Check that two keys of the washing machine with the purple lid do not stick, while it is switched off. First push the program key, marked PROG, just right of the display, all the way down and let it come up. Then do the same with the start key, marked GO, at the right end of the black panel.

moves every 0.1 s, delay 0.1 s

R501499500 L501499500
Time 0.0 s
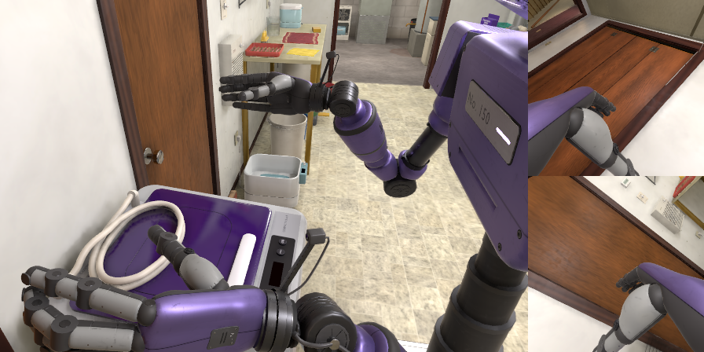C532 R475592524407497464464511593168t526482716i537682718m507683719r478684713l451681680e629685544 L440596345417489554549529582168t526518716i537318718m507317719r478316713l451319680e606695307

Rt512507502i500506498m500502500
Rt564546501i503526488m500516498r499507498l500501499
Rt600598477i507551469m500540492r498521493l495508495
Rt587641441i509558458m501560479r494551474l489518488
Rt517649418i507541467m501563465r493551471l482532473
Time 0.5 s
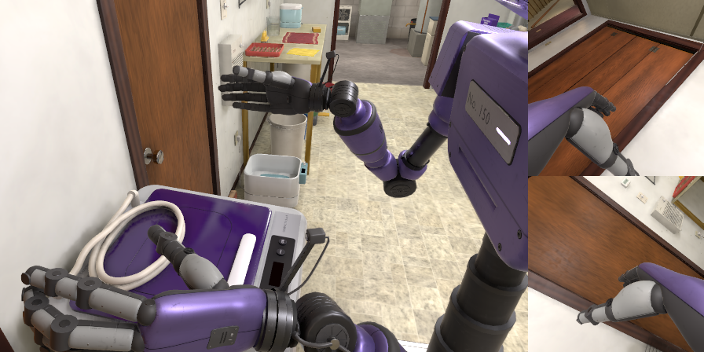C532 R475592524407497464464511593124t630576694i543726695m507725711r476709704l447686677e628685543 L440596346417489554549529582168t526518716i537318718m507317719r478316713l451319680e606695307

Rt468606436m501534477r494542470l484528474
R502499499t467548472i501509490m500518484r497516486l490515484
Rt487509496i498504496r499504495l496506492
Rt497484513i488465526m498460526r501479516l499498501
Rt487461522i484404545m499374531r504413534l504461522
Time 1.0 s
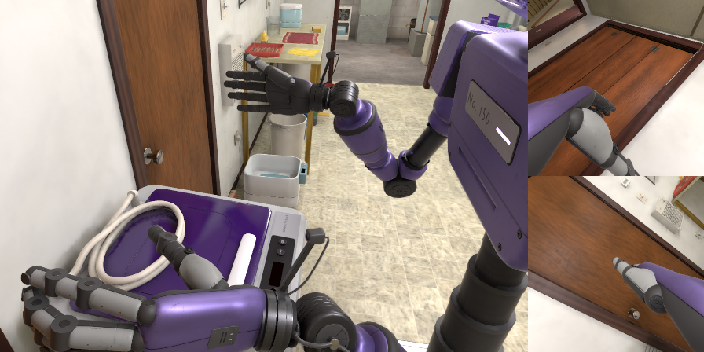C532 R475592524407497464464511593047t604674637i542737685m507756691r470743680l432708658e629685544 L440596346417489554549529582168t526518716i537318718m507317719r478316713l451319680e606695307

Rt467438519i487359536m502325473r510343496l518391513
Rt447425499i495386511m505367419r511352428l527367461
Rt452439491i501441496m504442425r508417409l521409425
Rt468463487i501484497l513470437
Rt487488493i500497499m500499496l505498476
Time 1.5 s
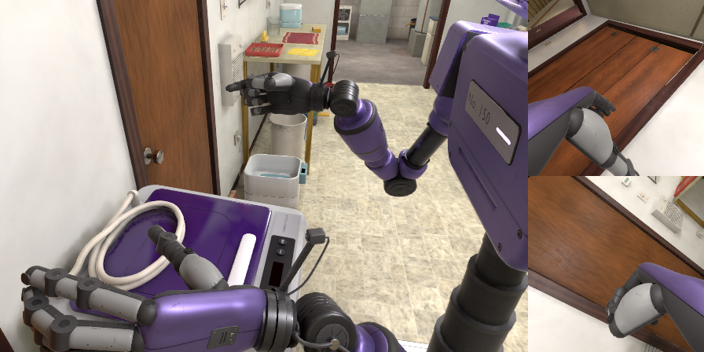C532 R475592524407498464464511593000t543582647i529594721m511576637r483570621l460568611e629685544 L440596346417489554549529582168t526518716i537318718m507317719r478316713l451319680e606695307

Rt496497496i500495499m500499496r500501495l501500493
R498500494502500500500t498499498i501494498m500499496
R493501484505499499500t498498498m500499496
R489503471509499498500t498498498i500499500m500500497e478497498
R487505460513498497500i500499500m500501497
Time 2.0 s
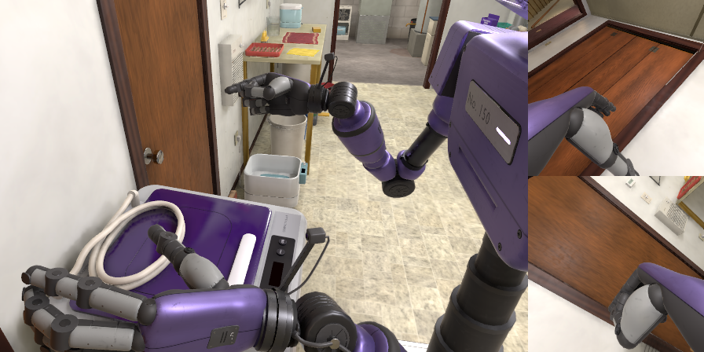C532 R472593517407502463463504593000t538578641i530585718m511576632r483571616l461568604e624684543 L440596346417489554549529582168t526518716i537318718m507317719r478316713l451319680e606696307

R488508454515497496500
R491509450515496495500e473494497
R496510448515495495500e475493499
R500511447516495495500e478494498
R504513447516494495500e480495497
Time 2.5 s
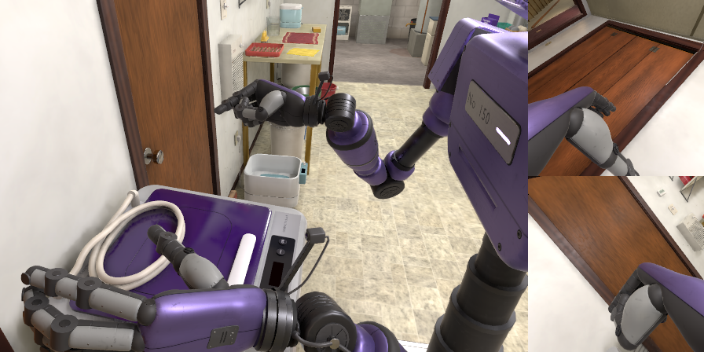C532 R468600490409521463459480589000t537577640i530584718m511576630r483571616l461568604e611683538 L440596346417489554549529582168t526518716i537318718m507317719r478316713l451319680e606695307

R508513448516494495500e482495496
R512514449515494495500e483495496
R514514449515494495500e483495495
R517516450516494494500e484496493
R519517451516493494500e485497492
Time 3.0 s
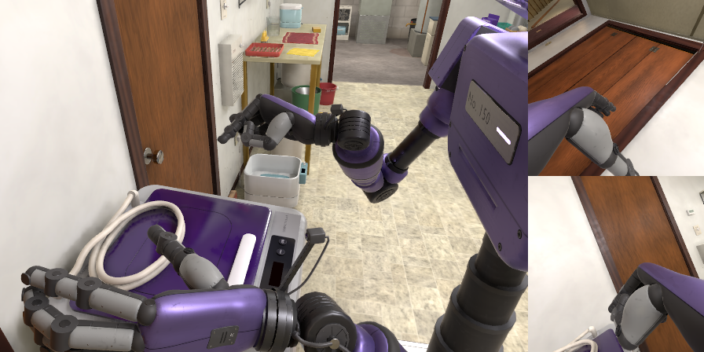C532 R474609462414540468452458577000t537577640i530584718m511576630r483571616l461568604e602683530 L440596346417489554549529582168t526518716i537318718m507317719r478316713l451319680e606695307

R522518452516493494500e487498491
R524518454516494494500e488498489
R525518455515494494500e488497488
R527520456515494494500e489499487
R529523458516494494500e491500486
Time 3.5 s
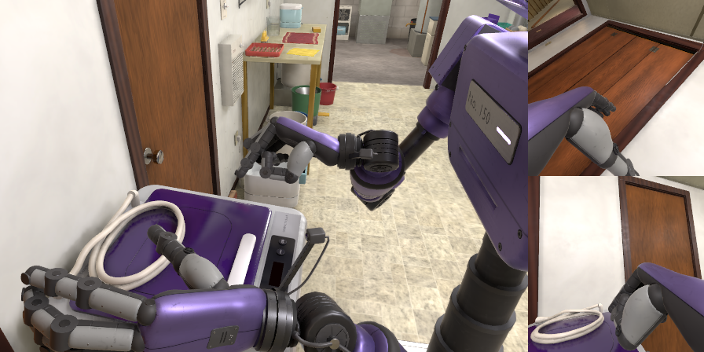C532 R488620438420556478443441558000t537577640i530584718m511576630r483571616l461568604e597683518 L440596345417489554549529582168t526518716i537318718m507317719r478316713l451319680e606695307

R530523460516494493500e493500485
R530523463515494493500e495500486
R528524468514494493500e498500489
R525525474512495494500e500501493
R521522481509496495500e501501497
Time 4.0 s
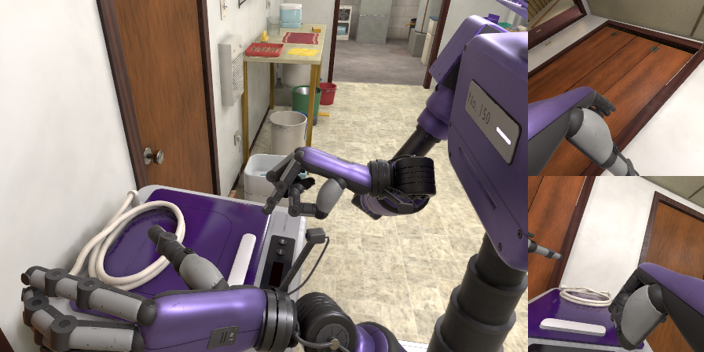C532 R504633420426566491435433536000t537577640i530584718m511576630r483571616l461568604e595684508 L440596345417489554549529582168t526518716i537318718m507317719r478316713l451319680e606695307

R516518488507496495500
R510513493505497495500
R505507497
R503503499500498498500
hold
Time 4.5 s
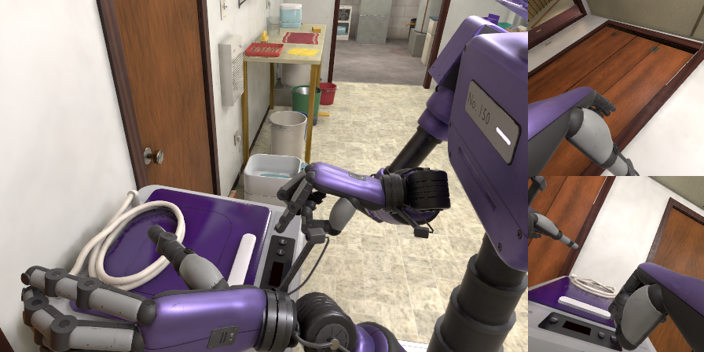C532 R509640417429570494431433528000t537577640i530584718m511576630r483571616l461568604e597685507 L440596345417489554549529582168t526518716i537318718m507317719r478316713l451319680e606695307

hold
hold
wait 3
R502499499
hold
hold
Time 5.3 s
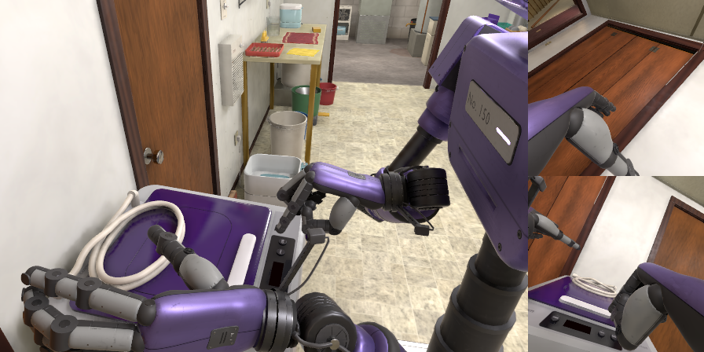C532 R509640417430571494431434528000t537577640i530584718m511576630r483571616l461568604e597685507 L440596346417489554549529582168t526518716i537318718m507317719r478316713l451319680e606695307

R501501499
R501510499
R501519499e508501516
R501524500e509501519
R502523500e509501518
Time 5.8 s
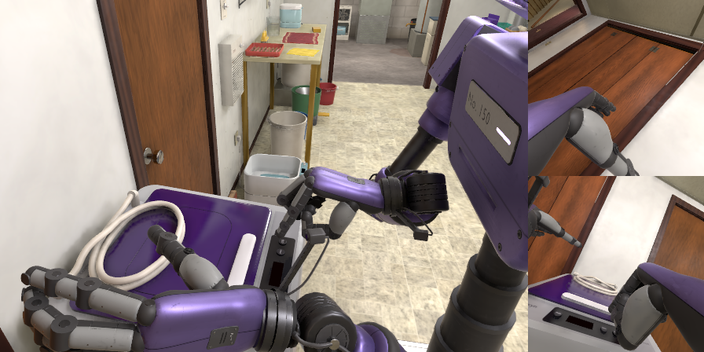C532 R509646417430571494431434528000t537577640i530584718m511576630r483571616l461568604e601686511 L440596346417489554549529582168t526518716i537318718m507317719r478316713l451319680e606695307

R502520499e508501515
R501516500e505500512
R501512500e503499509
R501509499e501499507
R502506499
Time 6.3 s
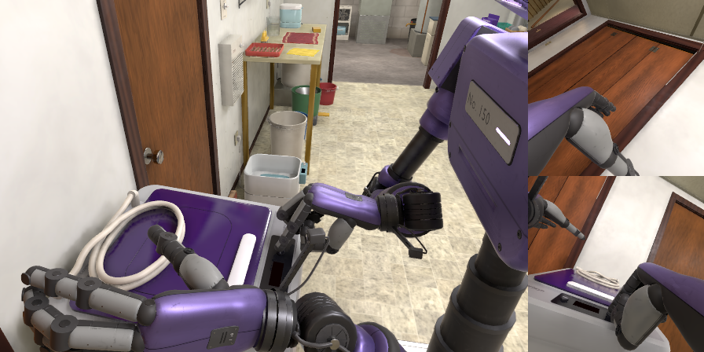C532 R509655417429570494431433528000t537577640i530584718m511576630r483571616l461568604e605687516 L440596346417489554549529582168t526518716i537318718m507317719r478316713l451319680e606695307

R502505500i500499500
R501504500
hold
Ri501496499
hold
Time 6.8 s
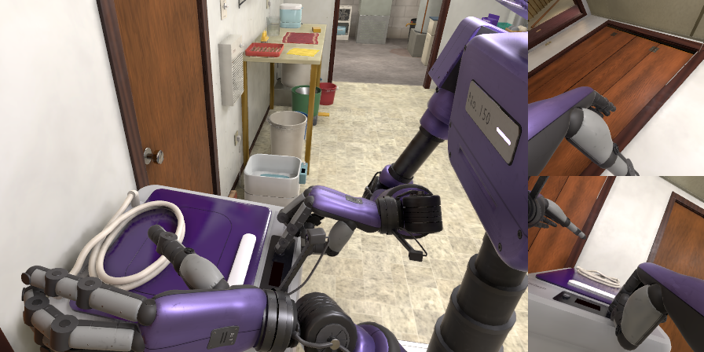C532 R510656417429570493431433528000t537577640i530587719m511576630r483571616l461568604e605687516 L440596345417489554549529582168t526518716i537318718m507317719r478316713l451319680e606696307

R500502500i501495498
R500495500
R501487501i500496499
R503482507e490495501
R504484514i499502501e492494510
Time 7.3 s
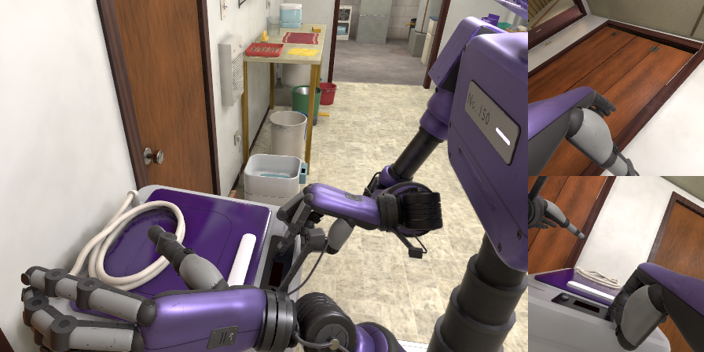C532 R510653417430571493431434528000t537576641i531580717m511576630r483571616l461568604e604687515 L440596345417489554549529582168t526518716i537318718m507317719r478316713l451319680e606696307

R504493519i499503501e500495520
R504503519e506497525
R504509513e507498523
R503513506e506498516
R502512501e504498510
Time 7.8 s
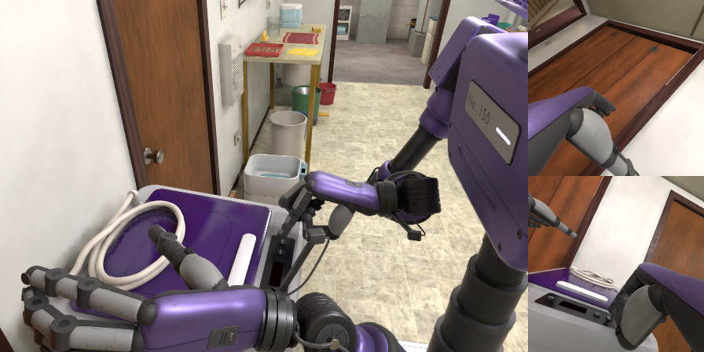C532 R511653426430571493430434528000t537577641i530583718m511576630r483571616l461568604e607686525 L440596346417489554550529582168t526518716i537318718m507317719r478316713l451319680e606696307

R501509499
R501506500
R501505500
hold
R500504500i500499500
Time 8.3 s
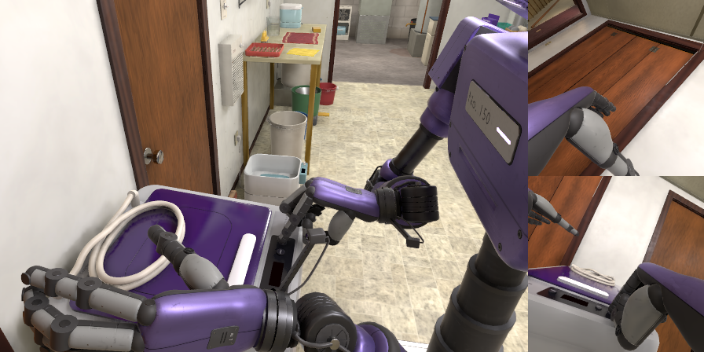C532 R511656426429570493431433528000t537577641i530585718m511576630r483571616l461568604e609686526 L440596345417489554549529582168t526518716i537318718m507317719r478316713l451319680e606695307

hold
hold
R500492500
R500479500i500497499e484497492
R499463499500500502500e477494488
R498453499500500504500i500499500e474492486
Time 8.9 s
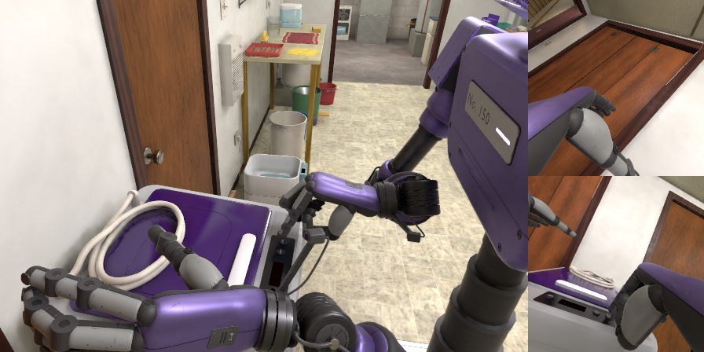C532 R511648426428569493432432528000t537577641i530583718m511576630r483571616l461568604e604686522 L440596346417489554549529582168t526518716i537318718m507317719r478316713l451319680e606696307

R495450499500500506500i500501500e471490486
R491452498499501507500e470489488
R488459498499501507500e474489492
R489467498500500505500e479490496
R492478499500500504500i499503501e486493501
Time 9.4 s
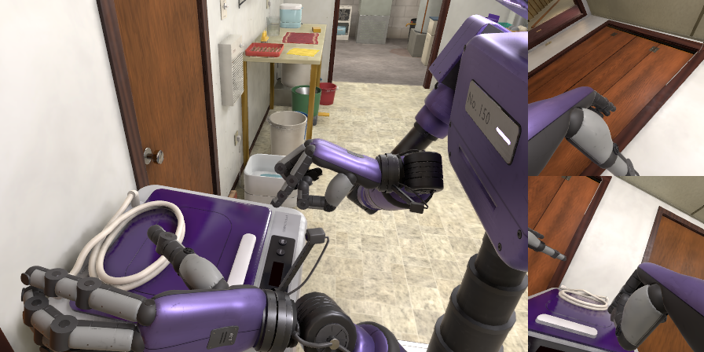C532 R505624425422563493438427529000t537576641i531580717m511576630r483571616l461568604e590681513 L440596345417489554549529582168t526518716i537318718m507317719r478316713l451319680e606695307

R495486499500500504500e492495506
R498494499e497497509
hold
hold
hold
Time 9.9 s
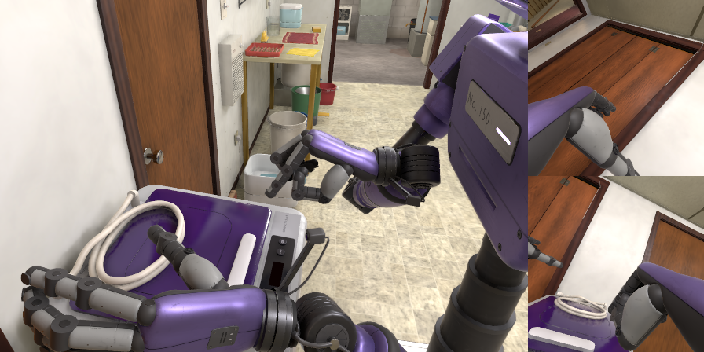C532 R503620425421560493440425529000t537577641i530581717m511576630r483571616l461568604e588680513 L440596346417489554549529582168t526518716i537318718m507317719r478316713l451319680e606695307

R502499499t500501503i499508502m500500501
Rt498498530i497528507m499501518r500498508l501499502
Rt494469567i499565508m497522558r499503545l502495525
Rt491421571i503578503m496574582r497538584l498517567
Rt493415544i506561497m497598566r494601584l490574581
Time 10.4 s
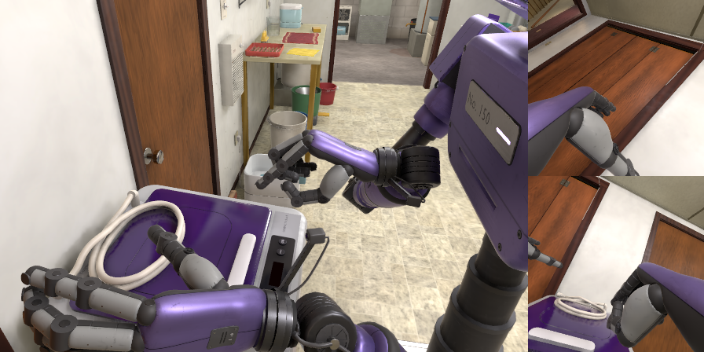C532 R503620425420560493441425529048t531546707i529642726m508600691r481574665l462563636e588680513 L440596346417489554549529582168t526518716i537318718m507317719r478316713l451319680e606695307

Rt496440510i507538493m499582528r496599549l488611548
Rt498474497i505521495m501533502r500565511l493591507
Rt499490497m501513499r501527498l500536492
Rm500505500r501514498l501514493
hold
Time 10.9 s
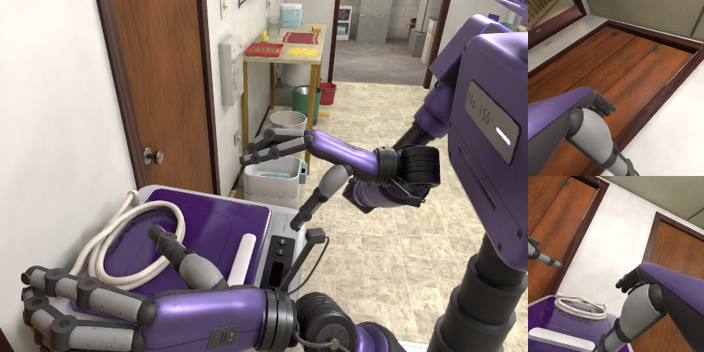C532 R503620425420560493441425529168t526482716i537681719m507682719r478681713l452674683e588680513 L440596346417489554549529582168t526518716i537318718m507317719r478316713l451319680e606695307

Rt500499500
hold
hold
hold
hold
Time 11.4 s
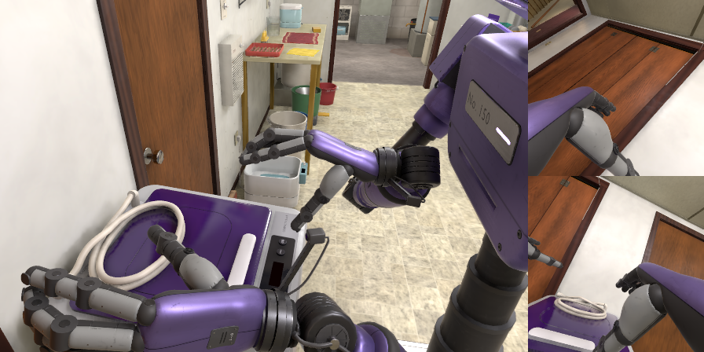C532 R503620425420560493441425529168t526481716i537681719m507683719r478684713l451680680e588680513 L440596346417489554549529582168t526518716i537318718m507317719r478316713l451319680e606695307

hold
hold
hold
hold
hold
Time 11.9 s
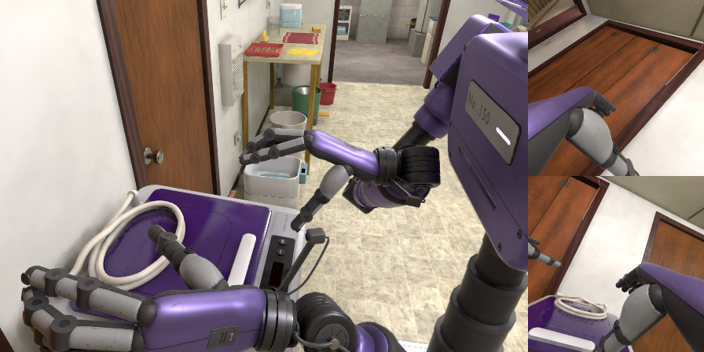C532 R503620425420560493441425529168t526481716i537681719m507683719r478684713l451680680e588680513 L440596346417489554549529582168t526518716i537318718m507317719r478316713l451319680e606695307

done
